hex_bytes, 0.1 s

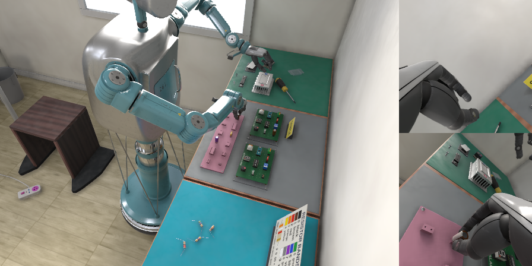R 184 1004 1099, 2 100 4, 58 -4 82, 3, tips 15 34 124, 16 59 125, 6 44 68. L 329 859 1277, 53 80 -30, -69 60 39, 7, tips 15 -31 124, 15 -63 125, 6 -44 74. Base. Camera 1020, 0 72 70, 100 0 0

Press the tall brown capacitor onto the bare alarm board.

800800800800800800FFF8008008008008008008018027E3800800800800800800EC1800800800800800800800800800800800800
